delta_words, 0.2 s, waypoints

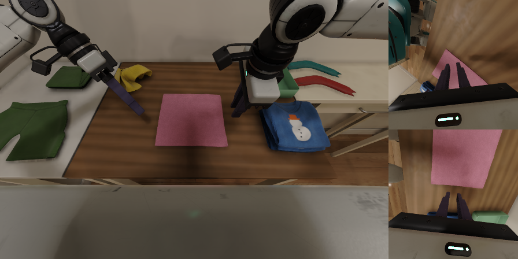R 129 308 263, 0 98 20, 1 -20 98, 22. L -178 315 270, 46 86 -22, -57 47 67, 21. Base. Head 0 58. Camera 422, 0 85 53, 100 0 0

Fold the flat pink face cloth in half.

R left 10 away 40 tipaway 1 open 1 L right 10 away 40 tipaway 2 cw 4 tipleft 2 open 1 B500500500
